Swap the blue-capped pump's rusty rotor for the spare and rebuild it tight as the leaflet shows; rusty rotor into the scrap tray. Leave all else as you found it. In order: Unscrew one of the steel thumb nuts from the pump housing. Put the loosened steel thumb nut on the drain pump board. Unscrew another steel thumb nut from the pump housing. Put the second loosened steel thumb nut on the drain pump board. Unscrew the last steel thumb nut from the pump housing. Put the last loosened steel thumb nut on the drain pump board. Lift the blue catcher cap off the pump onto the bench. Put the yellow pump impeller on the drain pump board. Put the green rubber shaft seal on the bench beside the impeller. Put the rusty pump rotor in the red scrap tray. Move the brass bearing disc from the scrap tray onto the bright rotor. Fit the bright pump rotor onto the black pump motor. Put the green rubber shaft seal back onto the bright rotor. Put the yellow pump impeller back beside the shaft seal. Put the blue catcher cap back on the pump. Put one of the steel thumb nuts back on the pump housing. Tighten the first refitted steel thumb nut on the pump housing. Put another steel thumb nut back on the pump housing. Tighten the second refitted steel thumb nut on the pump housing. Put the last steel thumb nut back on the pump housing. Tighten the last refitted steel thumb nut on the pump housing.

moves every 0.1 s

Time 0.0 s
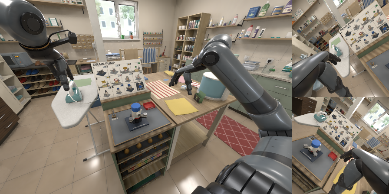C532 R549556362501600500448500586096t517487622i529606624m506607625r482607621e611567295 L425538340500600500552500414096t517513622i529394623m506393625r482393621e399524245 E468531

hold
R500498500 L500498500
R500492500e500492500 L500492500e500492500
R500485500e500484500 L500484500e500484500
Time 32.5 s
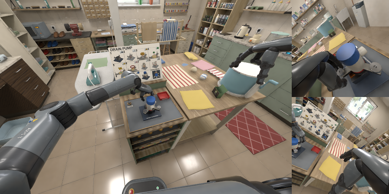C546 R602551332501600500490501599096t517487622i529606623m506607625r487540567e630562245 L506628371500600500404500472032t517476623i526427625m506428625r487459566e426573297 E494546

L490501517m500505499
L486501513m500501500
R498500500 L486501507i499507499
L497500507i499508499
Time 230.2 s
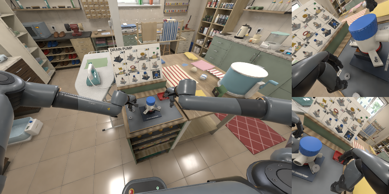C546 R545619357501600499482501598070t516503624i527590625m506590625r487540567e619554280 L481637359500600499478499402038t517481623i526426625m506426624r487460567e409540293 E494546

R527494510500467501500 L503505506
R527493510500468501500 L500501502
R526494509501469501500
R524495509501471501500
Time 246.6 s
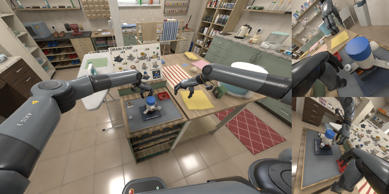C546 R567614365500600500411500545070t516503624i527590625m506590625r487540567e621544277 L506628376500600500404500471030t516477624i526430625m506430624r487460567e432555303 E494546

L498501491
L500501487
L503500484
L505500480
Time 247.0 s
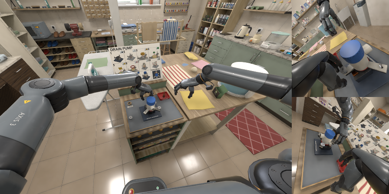C546 R567614365500600500411500545070t516503624i527590625m506590625r487540567e621544276 L506629371500600500404500470032t516477624i526426625m506430624r487460567e428553301 E494546

L507500479i500504500
L515499489i500505499
L522500500e520499506
L512500508i500501500e517501505
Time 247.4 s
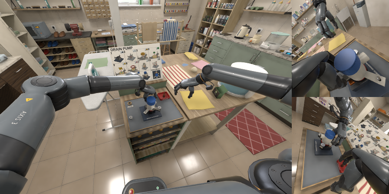C546 R567614365500600500411500545070t516503624i527590625m506590625r487540567e621544277 L513629368500600500404500471032t517478624i526431624m506430624r487460567e430551303 E494546

L498500511i500499500e505504501
L494500514
L497499516t499496499
L505499516t498495499
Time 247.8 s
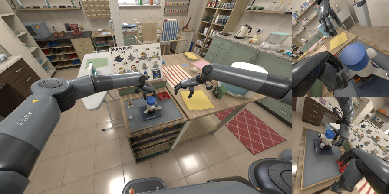C546 R567614365500600500411500545070t516503624i527590625m506590625r487540567e622544277 L511628374500600500404500470032t517479624i526430624m506430624r487460567e434553303 E494546

L508500514t499494498
L492500505t500495499
L472500495t501497499
L476499488t501501500
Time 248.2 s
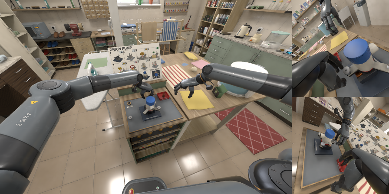C546 R567614365500600500411500545070t516503624i527590625m506590625r487540567e620544276 L505629375500600500404500470028t516474623i526430624m506430624r487460567e431555302 E494546

L494500482t501502501e485490497
L505500480t500502501
L510500479i499506500
L517499489i499507499
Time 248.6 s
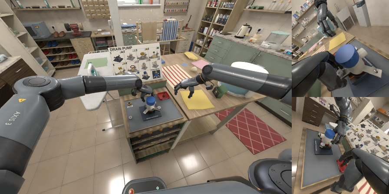C546 R567614365500600500411500545070t516503624i527590625m506590625r487540567e621544276 L508629367500600500404500470031t517476624i526429625m506428625r487460567e426550301 E494546

L521500499i500503500
L510500508i500500499
L498500511i500499500
L495500514
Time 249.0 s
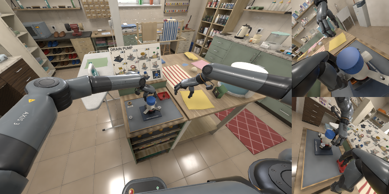C546 R567614365500600500411500545070t516503624i527590625m506590625r487540567e621544277 L511629370500600500404500471033t518479624i526431624m506430624r487460567e431552303 E494546

L498500516
L505500516t498495499
L507499515
L491500505t500495499e499497500
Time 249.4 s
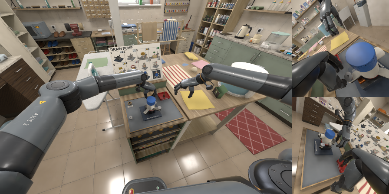C546 R567614365500600500411500546070t516503624i527590625m506590625r487540567e621544276 L512629376500600500404500471030t516476623i526430624m506430624r487460567e437556303 E494546

L473500495e476494496
L477499488t501500500e473491494
L494500482t500502500e482492495
L505499480i500501500e490491498
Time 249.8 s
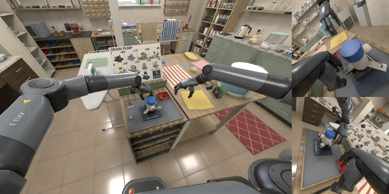C546 R567614365500600500411500545070t516503624i527590625m506590625r487540567e622544276 L506629371501600501405501470032t517476623i526425625m506430624r487460567e429552301 E494546

L510501478
L517499489i499507499
L521499500i500503500m500502500
L511499508i500501500
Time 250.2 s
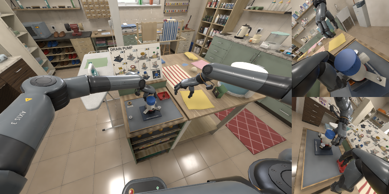C546 R567614365500600501411500545070t516503624i527590625m506590625r487540567e621544277 L513628368500600500404500471032t517478623i526431625m506430625r487460567e430551303 E494546

L498500510i500499500
L495500514t500497500
L498500516t499496500
L505500516t499495500
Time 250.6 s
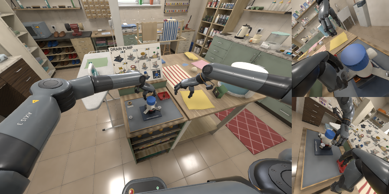C546 R567614365500600500411500545070t516503624i527590625m506590625r487540567e621544277 L511628374500600500404500470033t517479624i526430624m506430625r487460567e433554303 E494546

L508500514t499494500
L491500505t500495500e499498500
L473500495
L476499488t501500500
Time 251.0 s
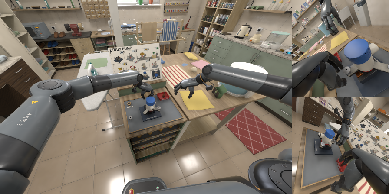C546 R567615365500600500411500546070t516503624i527590625m506590625r487540567e621545277 L505629375500600500404500470027t517474624i526430624m506430625r487460567e431555302 E494546

L494500482t500502500
L505500480
L510501478t500502500
L516499489i499506500
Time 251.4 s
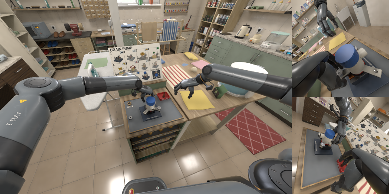C546 R567615365500600500411500545070t516503624i527590625m506590625r487540567e621545276 L508629367500600500404500470031t517476624i526429625m506428625r487460567e426551301 E494546

L521499500i500503500
L511499508i500501500
L498501510i500499500
L494500513i500499500
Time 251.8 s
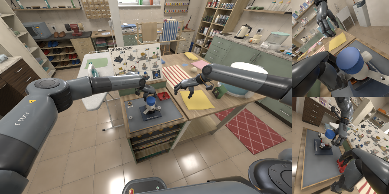C546 R567615365500600500411500545070t516503624i527590625m506590625r487540567e621545277 L511629370500600500404500471033t518479624i526430625m506430625r487460567e431553303 E494546

L498500516t498496499
L505499517
L508499515t498494499
L494500509e504501501
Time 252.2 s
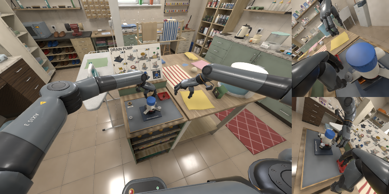C546 R567615365500600500411500546070t516503624i527590625m506590625r487540567e621544277 L513629376500600500404500471029t516476623i526430625m506430625r487460567e437556303 E494546

L477500503t500497500e486497498
L478499500t501501500
hold
hold
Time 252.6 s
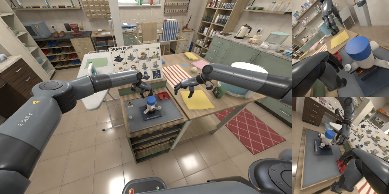C546 R567614365500600500411500546070t516503624i527590625m506590625r487540567e622544277 L506628377500600500404500471029t517476623i526430625m506430625r487460567e433555303 E494546

hold
hold
hold
L497500495
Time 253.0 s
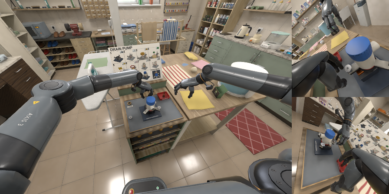C546 R567614365500600500411500545070t516503624i527590625m506590625r487540567e621544277 L506628377500600500404500471030t517476623i526430625m506430625r487460567e433555303 E494546

L497501490
L501500486
L504500484
L506500481
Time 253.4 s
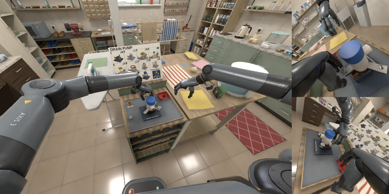C546 R567614365500600500411500545070t516503624i527590625m506590625r487540567e621544276 L507629371500600500404500470031t517476623i526427625m506430625r487460567e428553301 E494546

L507500480
L515499490e505493501
L521500501e518500505
L512500508e515502504
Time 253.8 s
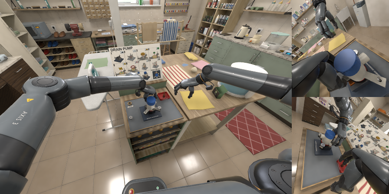C546 R567614365500600500411500545070t516503624i527590625m506590625r487540567e621544277 L513629368500600500404500471031t517478623i526430625m506430625r487460567e430551303 E494546

L499501511e506503501
L494499514e505505501
L496499517t496496500
L504500518t496494500
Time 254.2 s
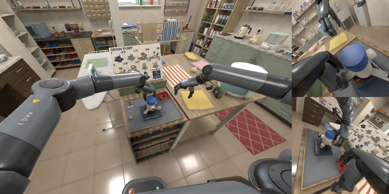C546 R567614365500600501411500545070t516503624i527590625m506590625r487540567e622544277 L512629374500600500405500470035t517481624i526430625m506430625r487460567e434554303 E494546

L508500516t497492499
L492500506t499493499
L473499495t500495499
L477499487t501500500
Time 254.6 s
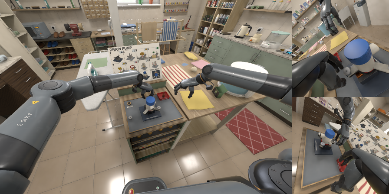C546 R567614365500600500411500545070t516503624i527590625m506590625r487540567e620544277 L506629375500600500404500470027t515474623i526430625m506430625r487460567e431555302 E494546

L493500482t501502500
L505500480e490489498
L510501479t501502500e494487499
L517500489i500505499
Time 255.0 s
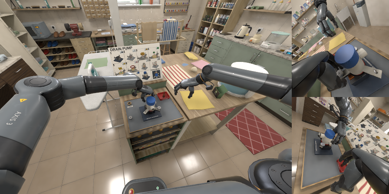C546 R567614365500600500411500545070t516503624i527590625m506590625r487540567e621544276 L508629367500600500404500470030t517476623i526430625m506429625r487460567e426550301 E494546

L522500500
L511499509i500501500
L497500511i500499500
L494500514
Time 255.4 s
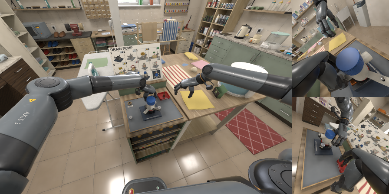C546 R567614365500600501411500545070t516503624i527590625m506590625r487540567e621544277 L512629370500600500404500470033t520480624i526430624m506430625r487460567e432552303 E494546

L498500517t497496500
L506500517t496494499
L508500515t497492499
L492499505t499492499
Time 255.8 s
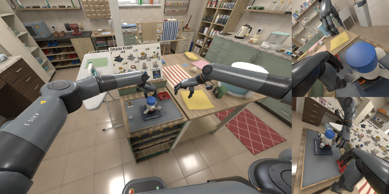C546 R567614365500600500411500546070t516503624i527590625m506590625r487540567e621544276 L513629376500600500404500471030t515476623i526430624m506430625r487460567e437556303 E494546

L473499495t500495500e474495495
L476499487t501500500e473491495
L494500482t501502500e485490497
L505500480t501503500
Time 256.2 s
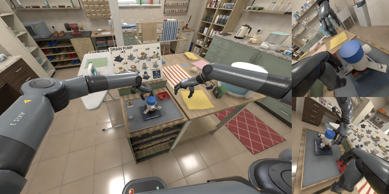C546 R567614365500600500411500545070t516503624i527590625m506590625r487540567e622544276 L507629371501600500404501470031t516475623i526426625m506430625r487460567e429553302 E494546

L510501480i500505500
L517500491
L522500500i500501500
L511499508
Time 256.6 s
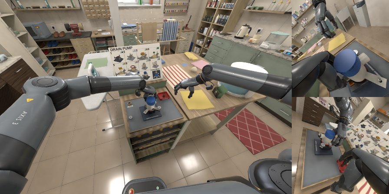C546 R567614365500600500411500545070t516503624i527590625m506590625r487540567e621544277 L513629368500600500404500471033t517479624i526430625m506430625r487460567e430552303 E494546

L498500510
L494500514
L497500517t498496500
L505500518t497494500
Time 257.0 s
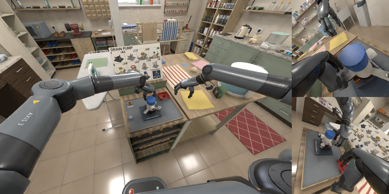C546 R567614365500600500411500545070t516503624i527590625m506590625r487540567e622544277 L512629374500600500404500470035t517481624i526430625m506430625r487460567e433554303 E494546

L508499515t498492499
L492500505
L473499495t501495499e476493496
L477499487t501501500
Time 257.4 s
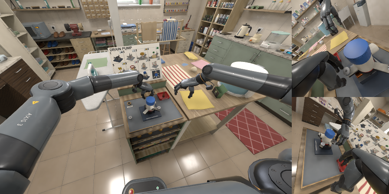C546 R567614365500600500411500546070t516503624i527590625m506590625r487540567e621545276 L506629375500600500404500470027t516473623i526430625m506430625r487460567e432555302 E494546

L494499482
L505501480
L509501480t500502500
L517499490i500505499
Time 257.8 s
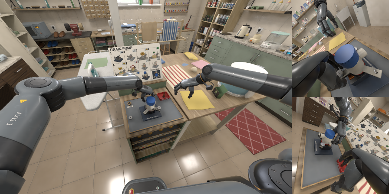C546 R567614365500600500411500545070t516503624i527590625m506590625r487540567e621544276 L508629367500600500404500470030t517476623i526429625m506429625r487460567e426551301 E494546

L522500500i500501500
L511500508
L498500510
L495500514
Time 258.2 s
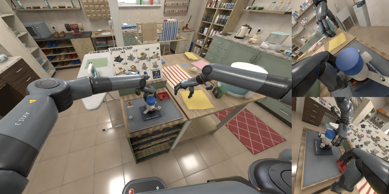C546 R567614365500600501411500545070t516503624i527590625m506590625r487540567e621545277 L512629370500600500404500470034t519480624i526430625m506430625r487460567e431553303 E494546

L498500517t498496500
L505500518t497494500
L508500516t498492499
L494500509t500492499e504501501
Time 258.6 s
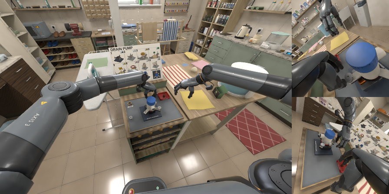C546 R567614365500600500411500546070t516503624i527590625m506590625r487540567e621544276 L513629376500600500404500471030t516476624i526430625m506430625r487460567e437557303 E494546

L477499503e486496498
L478498500t501500500
Lt501502500
Lt501503500
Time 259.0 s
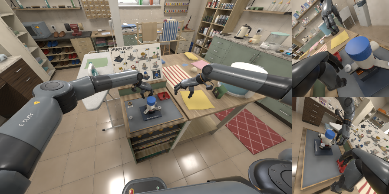C546 R567614365500600500411500546070t516503624i527590625m506590625r487540567e622544277 L507629377500600500404500471028t517475623i526430625m506430625r487460567e434556303 E494546

Lt500502500
hold
hold
L497500495
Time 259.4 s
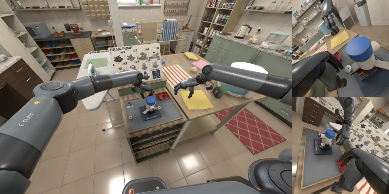C546 R567614365500600500411500545070t516503624i527590625m506590625r487540567e621544277 L506629377500600500404500471030t517476623i526430625m506430625r487460567e433556303 E494546

L496500490
L499500487
L503500484
L505500481
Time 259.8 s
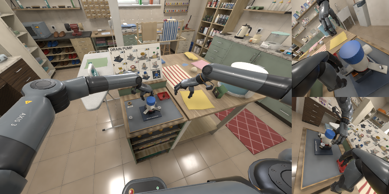C546 R567614365500600500411500545070t516503624i527590625m506590625r487540567e621544276 L507629371500600500404500470031t517476623i526427625m506430625r487460567e428554301 E494546

L507500480
L515500490e506495502
L522500501e519498505
L512500508e515503504
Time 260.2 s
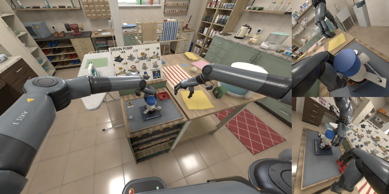C546 R567614365500600501411500545070t516503624i527590625m506590625r487540567e621545277 L513629368500600500404500471032t517478624i526430625m506430625r487460567e431552303 E494546

L498500511
L494500514
L496500517t496496500
L505500518t496494500
